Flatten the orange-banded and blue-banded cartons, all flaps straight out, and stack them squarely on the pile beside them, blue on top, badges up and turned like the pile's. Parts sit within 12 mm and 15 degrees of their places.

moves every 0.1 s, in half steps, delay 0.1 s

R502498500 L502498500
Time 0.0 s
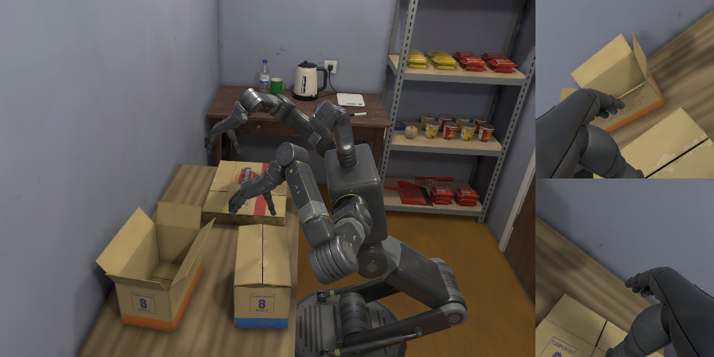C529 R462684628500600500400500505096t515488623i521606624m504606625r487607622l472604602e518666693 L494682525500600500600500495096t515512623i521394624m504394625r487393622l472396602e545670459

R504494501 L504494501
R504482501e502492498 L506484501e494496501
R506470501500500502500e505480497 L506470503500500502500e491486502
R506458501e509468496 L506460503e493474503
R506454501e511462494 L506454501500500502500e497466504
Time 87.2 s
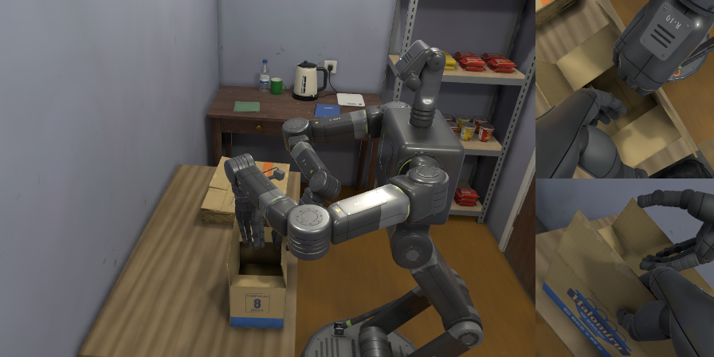C529 R521707515500600500403500475000t517551620i521565623m503559626r487562622l473564609e529653599 L499692500515573434491434425080t515501624i521405625m504406625r487405622l473405607e528643450

Rt503528483m502479490 L500498502500502500500
Rm501479489 L494496504500508500500
Rt502528482m504479489r500497499l500498500 L488502507500514500500
Ri499490497m503478488 L490526505
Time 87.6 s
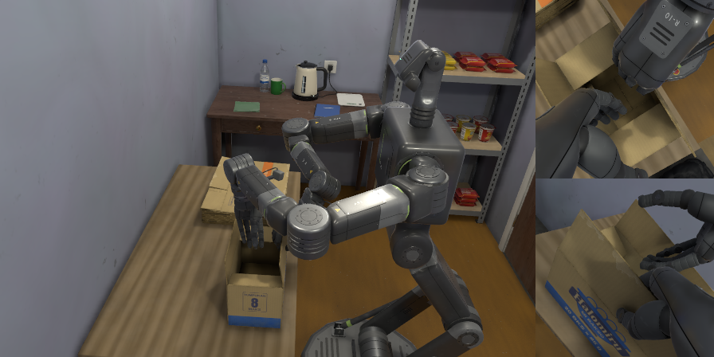C529 R521707515500600499403500474000t518551621i521565623m504558626r488556620l473563609e529653599 L498692500513573433488434426080t515501624i521405625m504406625r487405622l473405607e527642450

L498552502
L502564498
L502564498
L502564498
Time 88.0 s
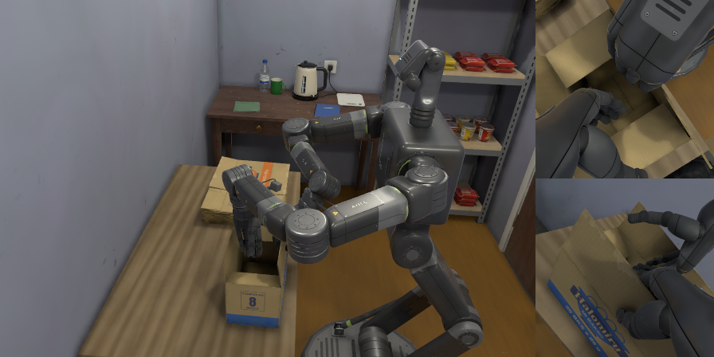C529 R521707515500600499403500474000t518551621i520565623m503557626r488555620l473561609e529653599 L496702500511573433486434426080t515501624i521405625m504406625r487405622l473405607e527647452

Rt500528482m502477487r500499500 L502558494500502500500
L501538480
R502498502 L501516464
L501504456
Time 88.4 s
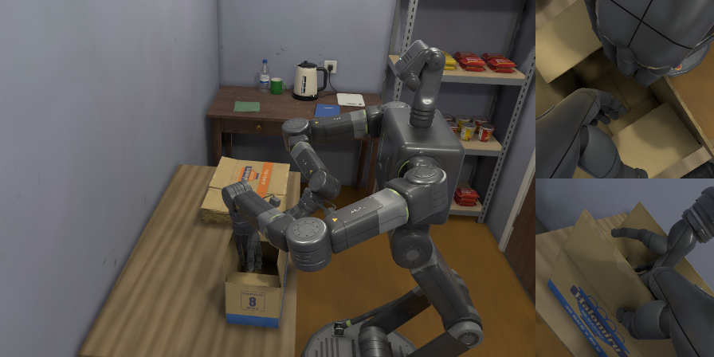C529 R521707515500600499403500474000t518551621i520565623m504557626r488554620l473561609e529653599 L496713497510573433485434426080t515501624i521405625m504406625r487405622l473405607e529652451

L501496458
Rt499528483m501476486 L502472470
L501444480i499503501e505468480
L501428482
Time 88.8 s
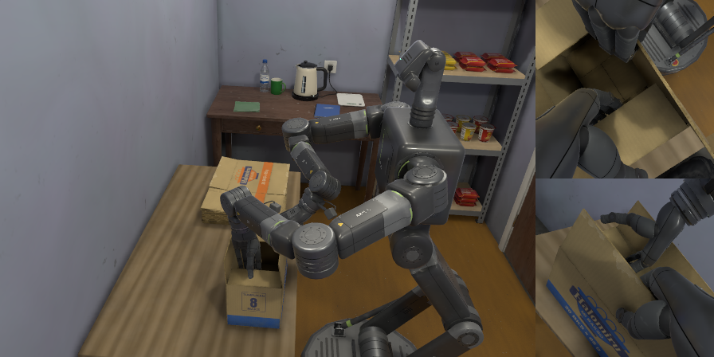C529 R521707514500600499403500474000t518551621i520565623m504557626r488555620l473561609e529653599 L496710489510574433485435426082t515501624i522403625m504405625r487405622l473405607e532651445

L500424472i499505501
Rt498528483m501475485 L501428460
L500432444
Rt497528482i501492498m501475484 L499450428
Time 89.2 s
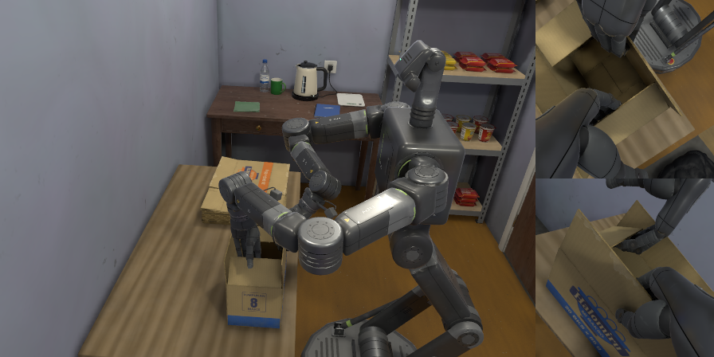C529 R521707515500600499403500474000t518550622i520564623m504557626r488554620l473561609e529653599 L496696483510573433485434426080t515501624i520406625m504405625r487405622l473405607e533644440

L498470424
L499488436i501502500
L499496458i501500500
L501500482
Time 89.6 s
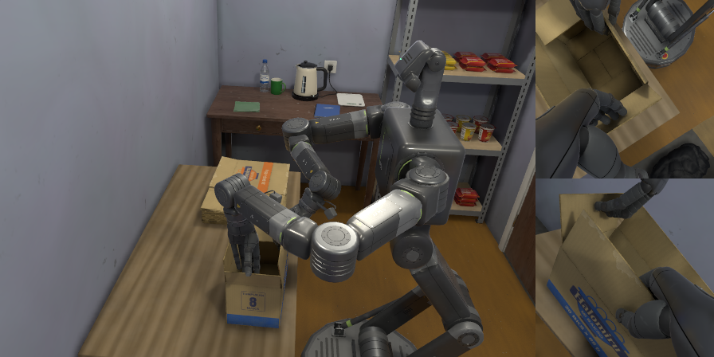C529 R521707515500600500403500474000t517551622i521565624m504557626r488554620l473561609e529653599 L495691468510574433485434426080t515501624i521407625m504405625r487405622l473405607e539641432

Rt496527483m502474483
Li500499500
hold
Li500498500m500497500
Li500493499m500485499
Li501482495m500481497
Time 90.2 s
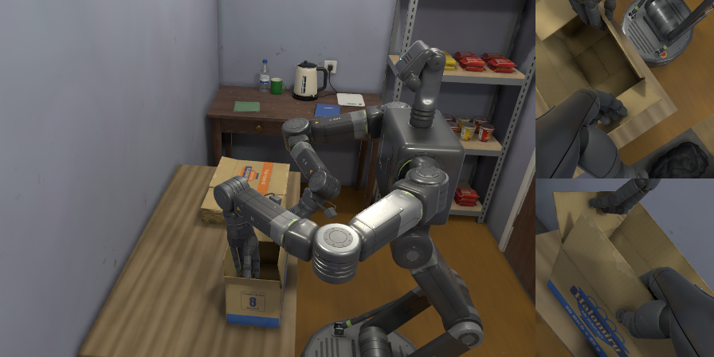C529 R521707515500600499403500474000t517551622i521565624m503557626r488554620l473561609e529653600 L495691467510573433485434426081t515501624i521406625m504405625r487405622l473405607e540641431

Li502482494m500481496
Li503482493m500481494
Li503483492m500482493
Li502484491m500482491
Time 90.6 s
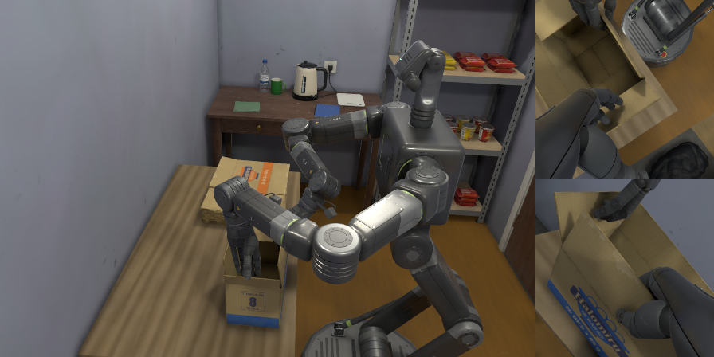C529 R521707515500600499403500474000t517551622i521565624m503557626r488554620l473561609e529653600 L495691467510573433485434426096t515501624i523386620m504382621r487405622l473405607e540641431

Li501489492m500486492
Li500494495m500490495
Li501493494m500494497
Lm500495498
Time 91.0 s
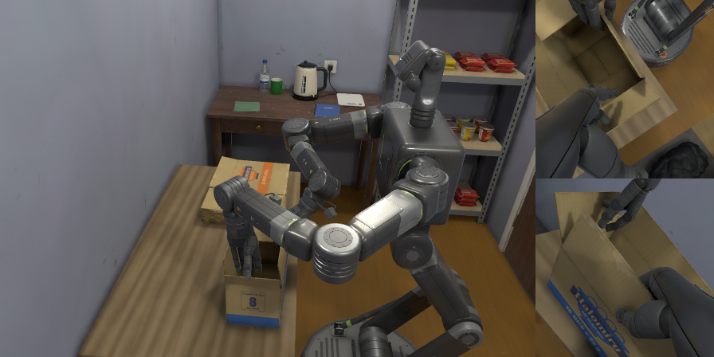C529 R521707515500600499403500474000t517551622i521565624m503557626r488554620l473561609e529653600 L495691467510573433485434426096t515501624i525372612m504362612r487405622l473405607e540641431

Lm500495497
Li500494494m500495497
Li500494494m500495497
L503498510i500494494m500496497
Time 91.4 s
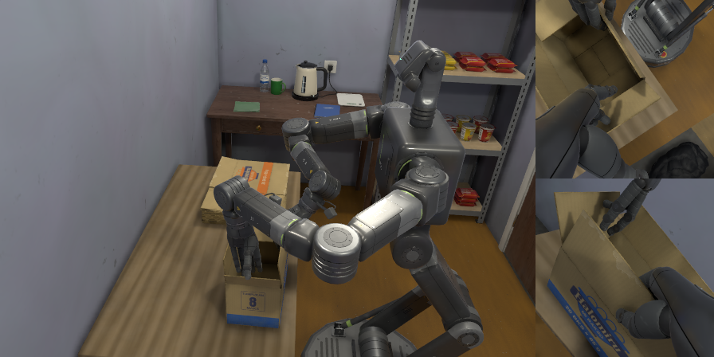C529 R521707515500600499403500474000t517551622i521565624m503557626r488554620l473561609e529653600 L495691467510573433485434426096t515501624i526368609m504356609r487405622l473405607e540641431

L503502540i501494494m500496497e483496519
L501504570i501494494m501496497
L500506586i501494494
Rt496526484i500492498m502474482 L500506588i501494494m500497498
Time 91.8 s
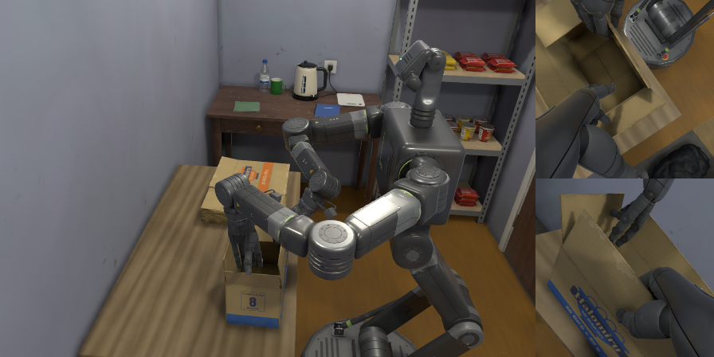C529 R521707515500600499403500474000t517551622i521565624m503557626r488554620l473561609e529653600 L495692474510573433485434426096t515501624i526364605m504350605r487405622l473405607e537641435

L502506588i501494493m500498498
L502510580502498502500i501495494
L504530554512498501500i500496495
L506550528522496498500i500497496
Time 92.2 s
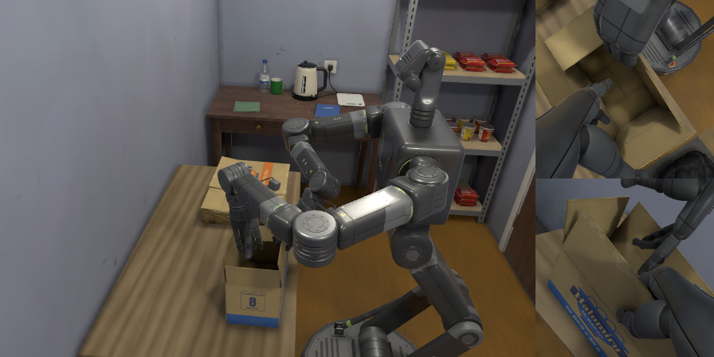C529 R521707515500600499403500474000t517550622i521565624m504557626r488554620l473561609e529653599 L495694491510573433486434426096t515501624i527358599m504347602r487405622l473405607e530643445

L507560512526496498500
L507562510528496500500
L507562510528496500500e522532476
L505558516526494500500
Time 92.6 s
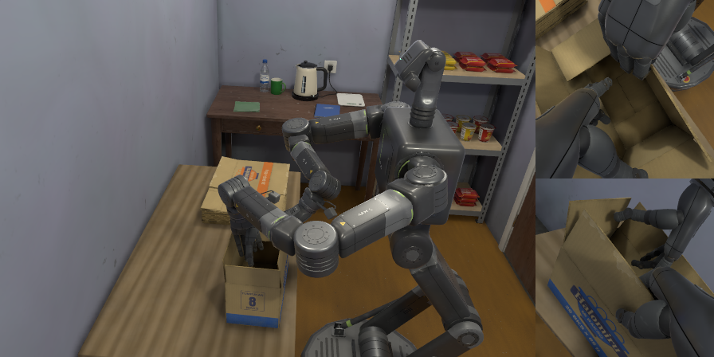C529 R521707515500600499403500474000t517550622i521565624m504557626r488554620l473561609e529653599 L496706496513583446487448416096t515501624i527356597m504347602r487405622l473405607e532650443

L504536528
L505516542506500500500
L504504550
L503496546
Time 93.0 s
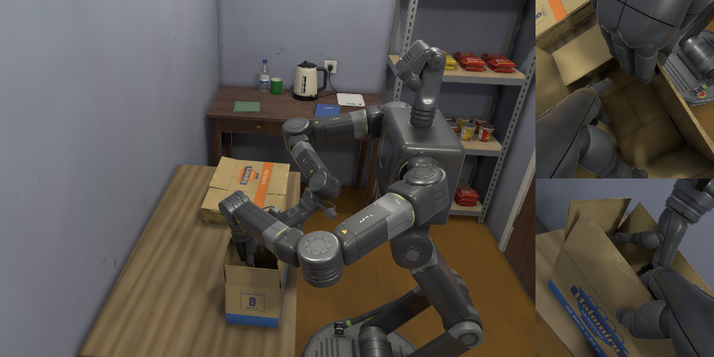C529 R521707515500600499403500474000t517550622i521565624m504557626r488554620l473561609e530653600 L497714501514589457489458410096t515501624i527356597m504347602r487405622l473405607e534655443

L502472532
L504444522
L504428522m500499499
L504426530
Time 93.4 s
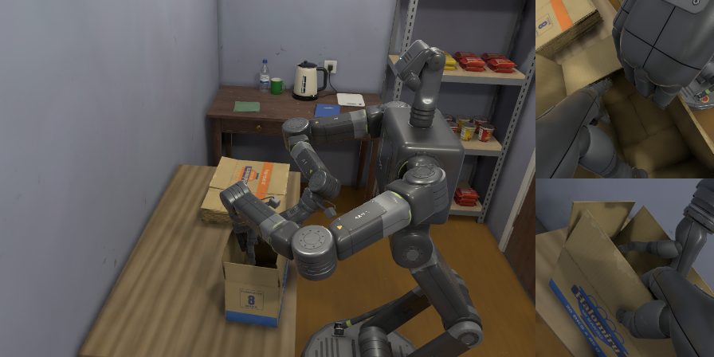C529 R521707515500600499403500475000t517550622i521565624m504557626r488554620l473561609e529653599 L497710508514589457489458410096t515501624i527356597m504347602r487405622l473405607e531654447

L503428544m500500501
L504432558e475466538
L505450574
L506472580i501496494
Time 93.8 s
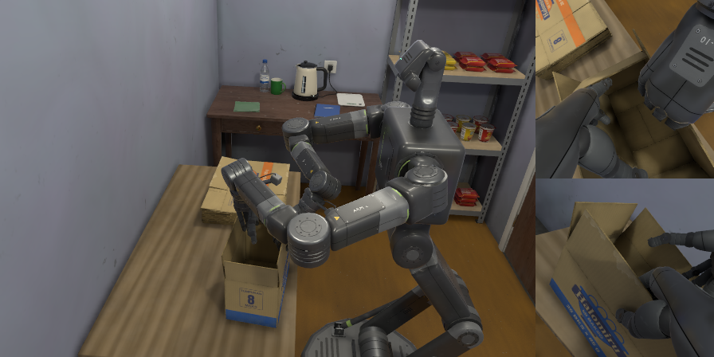C529 R521707515500600499403500474000t517550622i521565624m504557626r488554620l473561609e529653599 L497695516514589457489459410096t515501624i527356597m504347602r487405622l473405607e527648452

L505490568i501495493m500500499
L503498544i501495493m500498496
L504500522i500498497m500499498
L503500508i500501500
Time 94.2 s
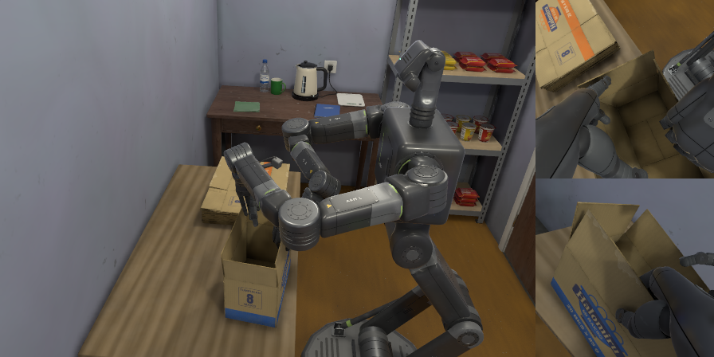C529 R521707515500600499403500474000t517550622i521565624m504556625r488554620l473561609e529653599 L498692529514589457489458410096t515501624i527354593m504347603r487405622l473405607e523646462

Li500501502
hold
hold
Li500501501
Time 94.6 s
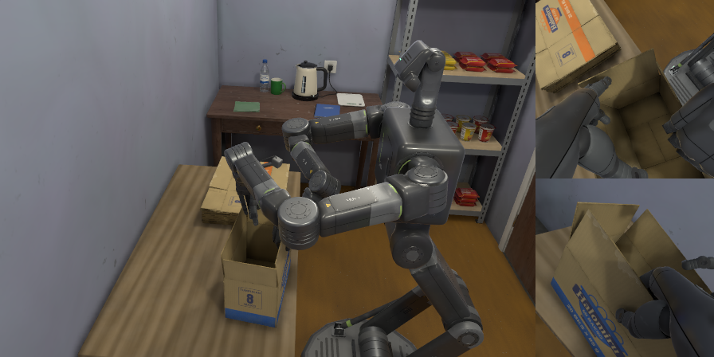C529 R521707515500600499403500475000t517550622i521565624m504556625r488554620l473561609e529653599 L498692530514589457489458410096t515501624i527355595m504347602r487405622l473405607e523647463

Li500502502
L502498500
hold
L502498500
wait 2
L507454487500512502500
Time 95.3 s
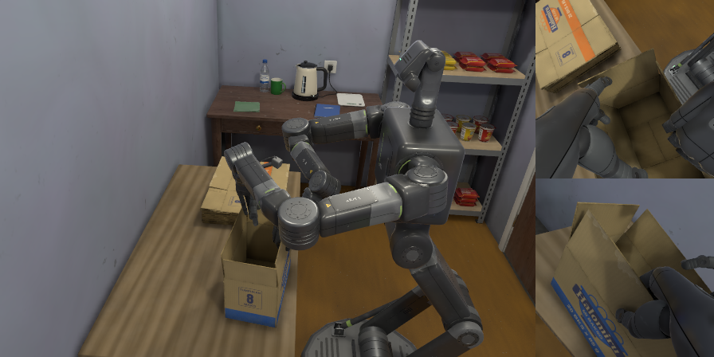C529 R521707515500600499403500475000t517550622i521565624m504556625r488554620l473561609e529653599 L498692530514589457489458410096t515501624i527357597m504347602r487405622l473405607e523647463

L510414469504520502500
L516410441514514505500
L520440414523502506500e542486395
L523468398529490508500
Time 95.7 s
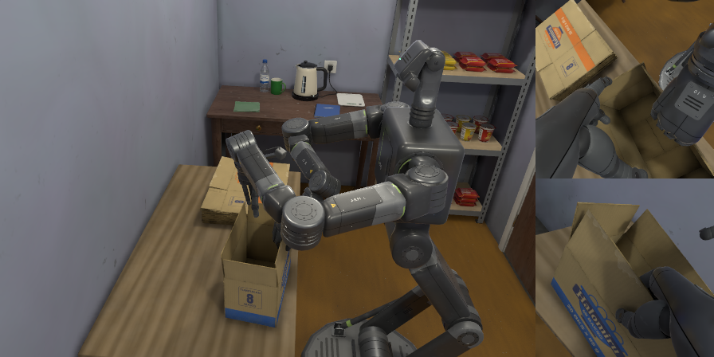C529 R521707515500600499403500474000t517550622i521565624m504556625r488554620l473561609e529653599 L500679522508592462482464409096t515501624i527356597m504347602r487405622l473405607e524642457

L523484396533482508500
L525494398535480508500
R500496506 L523494400535480508500
R492478529 L523494400532480506500
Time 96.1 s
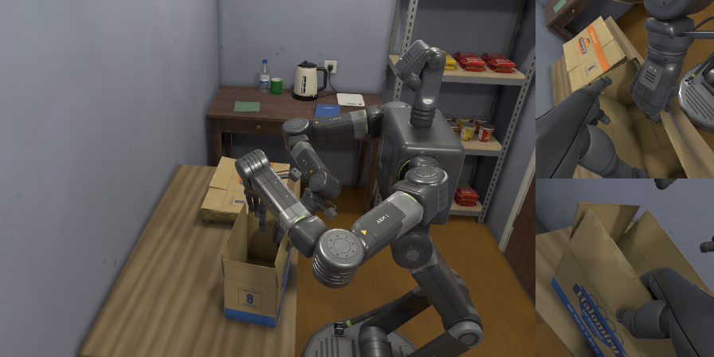C529 R521707515500600499403500475000t517550622i521565624m504556625r488554620l473561609e530653599 L504676501505599485494485401096t515501624i527356597m504347602r487405622l473405607e541644431

R480458554 L523494400532480506500
R475446570 L525494402533480508500
R475446572 L523494406533480508500
R475446572502494500500e509458574 L517494433523486506500
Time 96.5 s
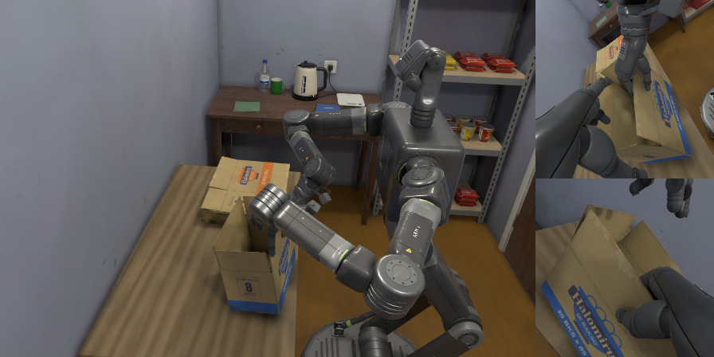C529 R517699525500600499403500475000t518550622i521565624m504556625r488554620l473561609e530649609 L508675481500600509509509401096t515501624i527356597m504347602r487405622l473405607e565645412

R473450570502486500500e516458581 L509496463512492503500
R473456568500474500500e526466586 L505498488
R476466562500466500500e532476588
R480472556500460500500e534476576 L500500502500500500500
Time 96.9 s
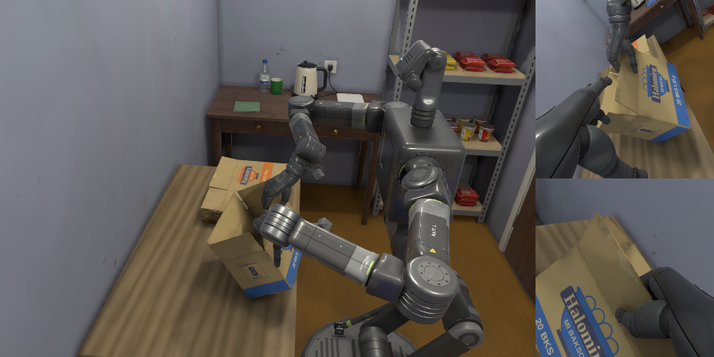C529 R512690539500600500407500463000t518550622i521566624m504555625r488554620l473561609e533642626 L510675474497598518513518403096t515501624i527356597m504347602r487405622l473405607e578641407

R483478547500458500500 Le498496500
R485480543500458500500t494527483m501477484r500501500
R485480543500460500500
R485482545500460500500
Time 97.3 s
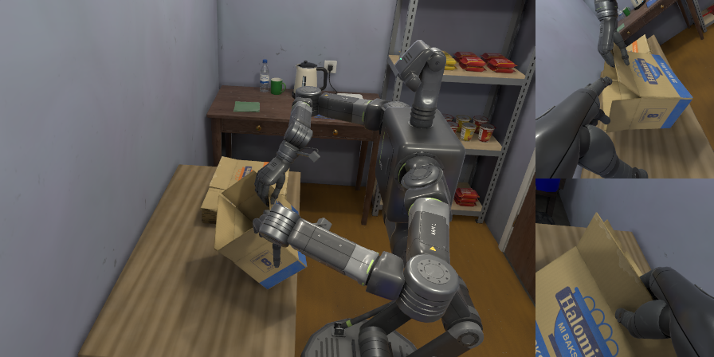C529 R508686548500600500422500438000t518550622i521566624m504555625r488554620l473561609e540638640 L510675474497598518513519403096t515501624i527356597m504347602r487405622l473405607e578640406

R485480545500460500500r500499500
R485480545500460500500
R485482543500458500500
R485482543500458502500
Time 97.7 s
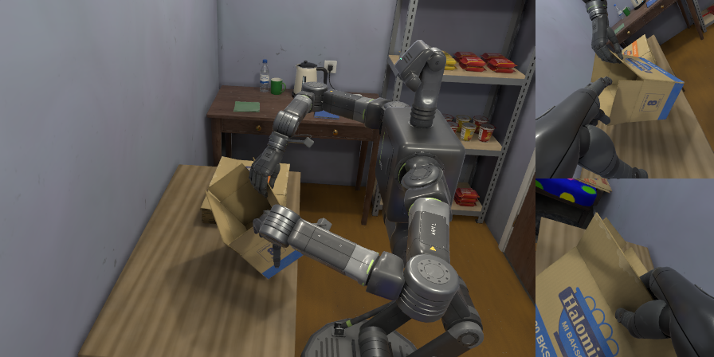C529 R505683557501600500442501418000t518550622i521566624m504555625r488554620l473561609e546636649 L510675474497598518514518403096t515501624i527356597m504347602r487405622l473405607e579640406

R485482543500458500500r500501501
R485482545500460500500
R485482545500458500500
R485482545500458500500r500503501
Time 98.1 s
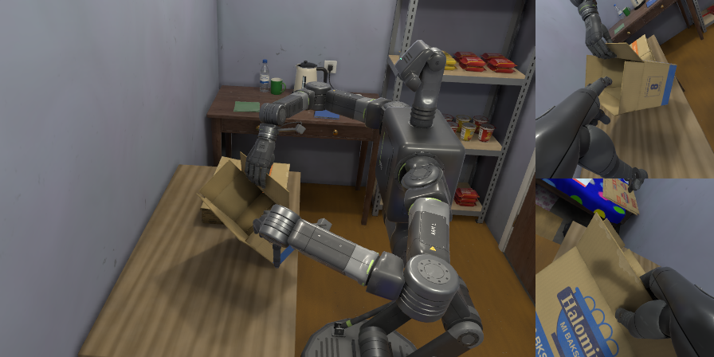C529 R501679565500600500468500405000t518550622i521566624m504555625r488555621l473561609e550637653 L510675474497598518513518403096t515501624i527356597m504347602r487405622l473405607e579640406

R485482543500458500500
R485482543500460500500
R487482543500458500500r500499499
R487482543500458500500
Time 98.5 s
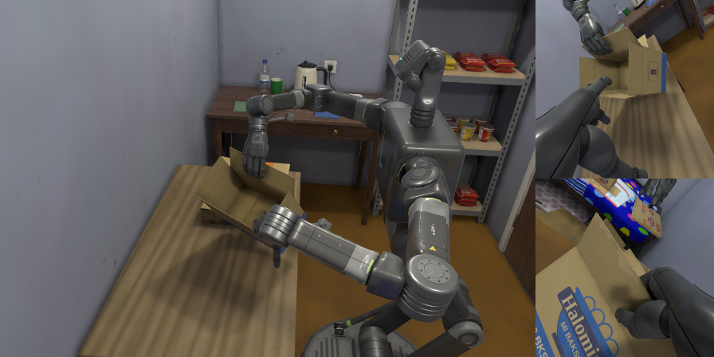C529 R498676574501600500496500400000t518550622i521566624m504555625r488557621l473561609e550638652 L510675474497598518514518403096t515501624i527356597m504347602r487405622l473405607e579640406

R485482543500458500500i501490497r500497499e487492485
R485482543500460500500
R485480543500460500500
R487480543500460500500r500501500
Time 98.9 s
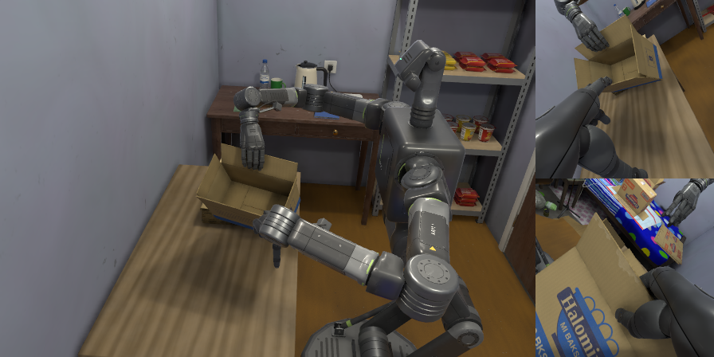C529 R495673582501600500525499403000t518550622i521566624m504555625r488555620l473561609e547637649 L510675474497598518514518403096t515501624i527356597m504347602r487405622l473405607e579640406

R487482543500460500500
R487484539500464502500
R489486535502468502500r500499500
R495490520502480500500
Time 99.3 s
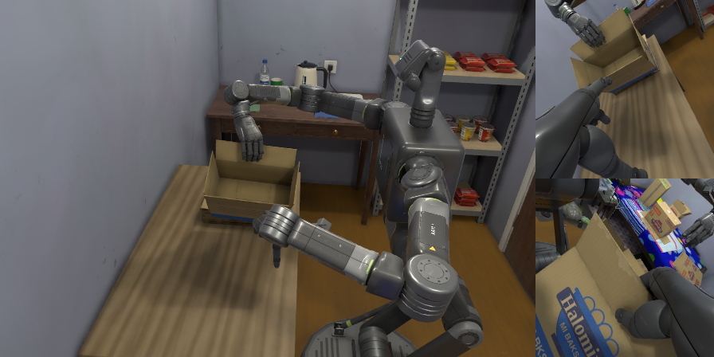C529 R491670590500600499550499413000t518550622i521566624m504555625r488556620l473561609e543636644 L509675474497598518513518403096t515501624i527356597m504347602r487405622l473405607e579640406

R501494508
Rr500501500
hold
hold
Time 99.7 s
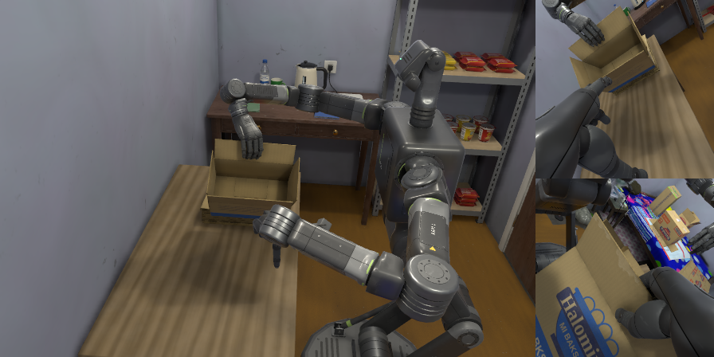C529 R491669592501600500555500417000t518550622i521566624m504555625r488555620l473561609e541635642 L510675474497598518513518403096t515501624i527356597m504347602r487405622l473405607e579640406

Rr500499500
Lt498499500
Lt515494502r500499500
Rr500501500 Lt543472497r499490499l499497499
Lt560446481r498480496l496492496
Lt546424461r496461485l491480487
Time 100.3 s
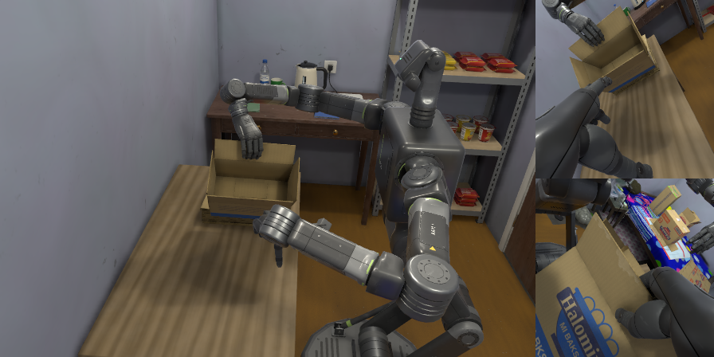C529 R491669592501600500555500417000t518550622i521566624m504555625r488554620l473561609e541635642 L510675474497598518514518403096t531494626i527356597m504347602r487403622l473405607e579640406

Rr500499500 Lt503419451r496464482l489476481
Lt483446467r497477486l491481484
Lr499490491l495488488
Rr500501500 Lt489493497r499493493l498495494
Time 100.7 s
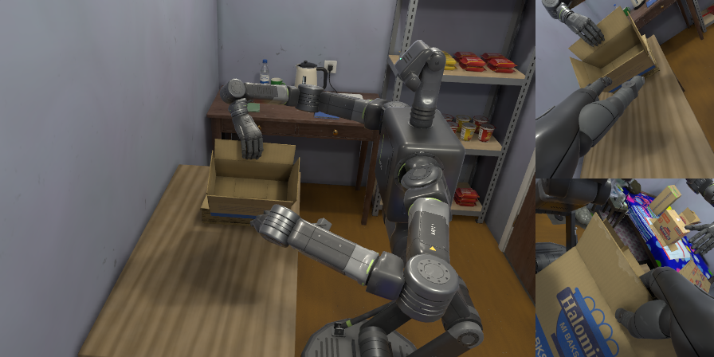C529 R491669592501600500555500417000t518550622i521566624m504555625r488555620l473561609e541635642 L510675474497598518514518403038t568405578i527356597m504347602r483362605l463384593e579640406

Lt494497499
Ll499500499 B502494498
Rr500499500 Ll499498497 B506484494
Lt499499501l499496495 B511472489
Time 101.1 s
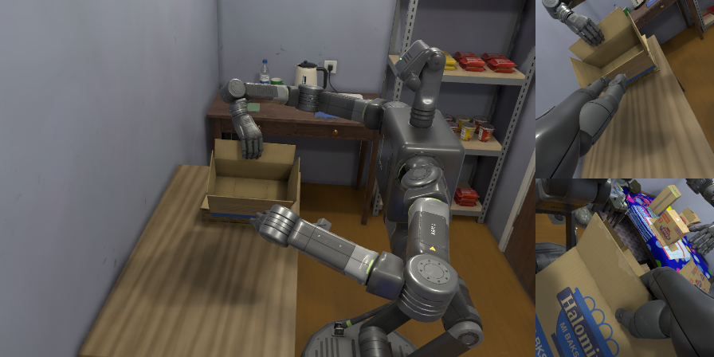C529 R491669592501600501555500416000t518550622i521566624m504555625r488556620l473561609e541635643 L509675475497598518513519403031t556397575i527356597m504347602r482355598l461381590e578640407

Lt500499499 B515460485
Rr500501500 B518450481
B520444479
B522440477
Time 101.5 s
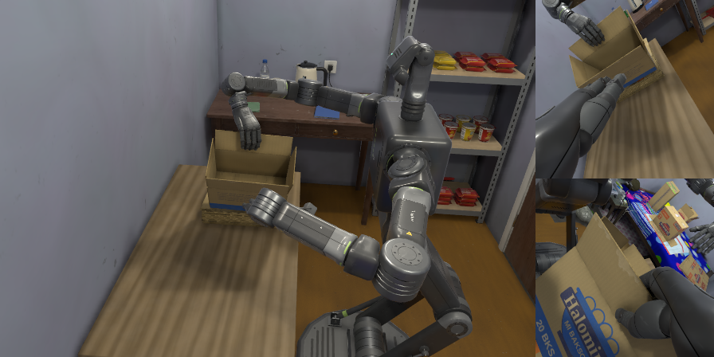C529 R489669613501600500552500414000t518550622i521566624m504555625r488555620l473561609e541635661 L503675495498598518509519402030t556396574i527356597m504347602r482355598l461380589e568640424

Rt493528482r500499500 L503498496 B523437476
B523437476
R504496499 B522439477
Rr500501500 B520444479
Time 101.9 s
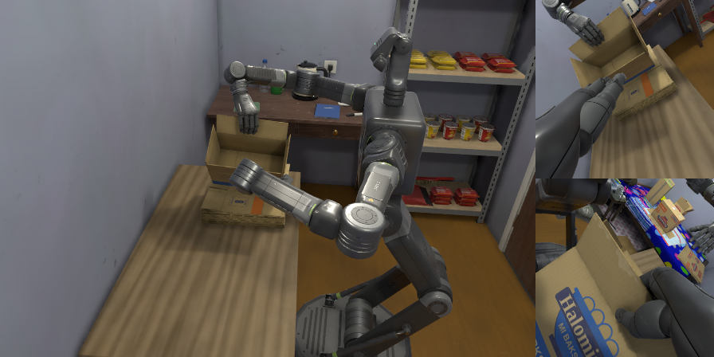C529 R487669647501600500546500411000t518550622i521566624m504555625r488555620l473561609e542635692 L492675528499598518503518402029t556396574i527356597m504347602r482355598l461380589e554640453

B517451481
B514460485
B511471489
Rr500498499 B507483494
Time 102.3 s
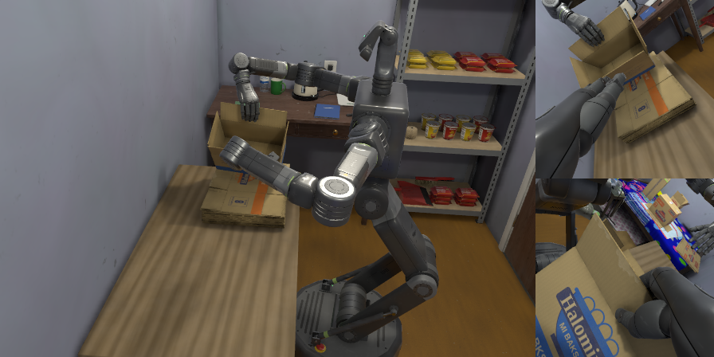C529 R487669677501600500541499409000t518550622i521566624m504555625r488556620l473561609e545635717 L486675557500598518497518402029t556396574i527356597m504347602r482355598l461380589e544640478

hold
hold
hold
hold
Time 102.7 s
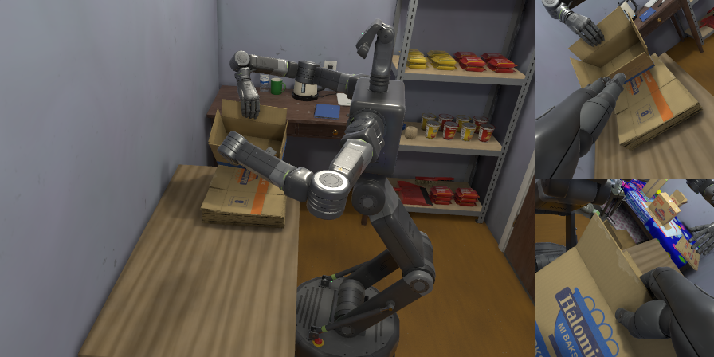C529 R487669681501600500540500408000t518550622i521566624m504555625r488554619l473561609e546635722 L485675562500598518496518402029t556396574i527356597m504347602r482355598l461380589e542640483

hold
hold
hold
hold
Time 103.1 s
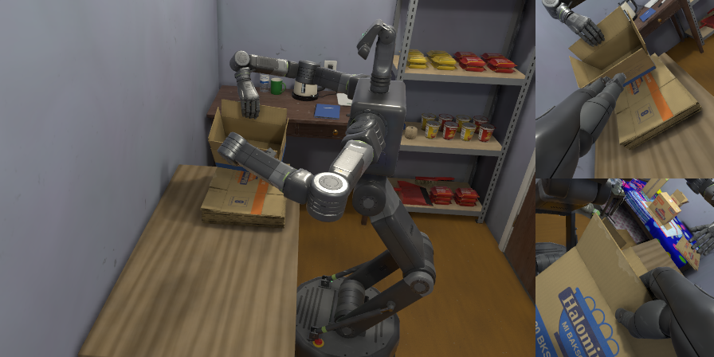C529 R487669681501600500540500408000t518550622i521566624m504555625r488554619l473561609e546635721 L485675562500598518496518402029t556396574i527356597m504347602r482355598l461380589e541640483

hold
hold
R499510480500486500500 L502538526
R497522455500474500500 L503578551
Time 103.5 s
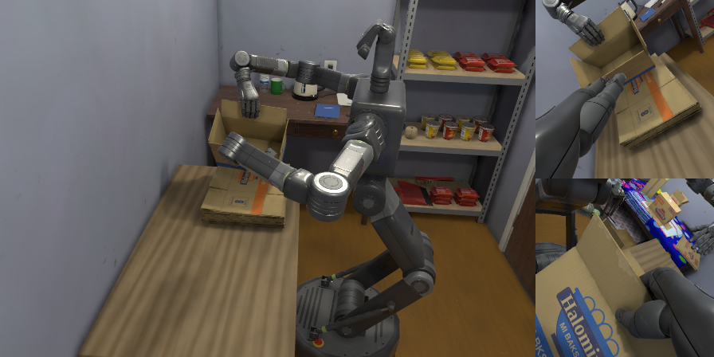C529 R487669681501600500540500408000t518550622i521566624m504555625r488554619l473561609e546635722 L485675562500598518496518402029t556396574i527356597m504347602r482355598l461380589e541640483

R497538433500478500500 L505602561
R497542422500490500500 L503598559
R499538414e478520469 L505598559
R502534411e477516467 L506592556
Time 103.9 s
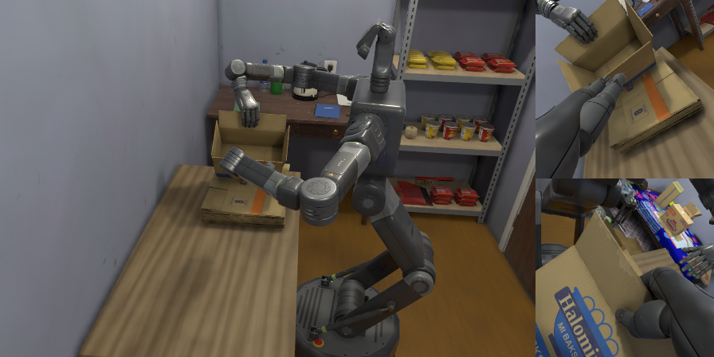C529 R486675669501600500551500414000t518550622i521566624m504555625r488554619l473561609e540639715 L485693572501598518496518402029t556396574i527356597m504347602r482355598l461380589e536647486

R501548413e476524463 L506562540
R500560418500500500500t503532478i499485495m501486494e478528462 L502526522
R499568432 L500504508
R501572446
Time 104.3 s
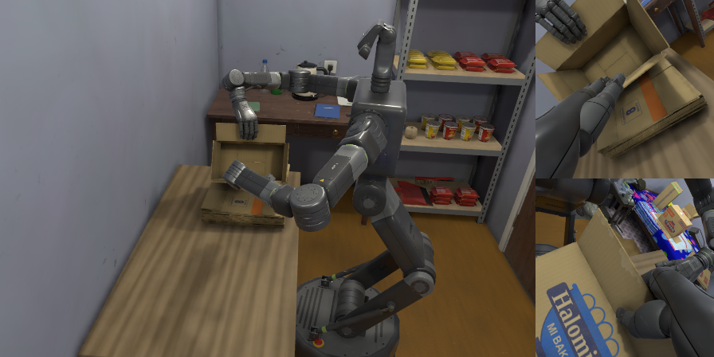C529 R485680649500600499552499415000t518552621i521567624m505556625r488554619l473561609e535641707 L486707580501598518496518402029t556396574i527356597m504347602r482355598l461380589e532654491

R502568458 L499498504500500500500
R501538456
R503530472 L504496499
R503526489
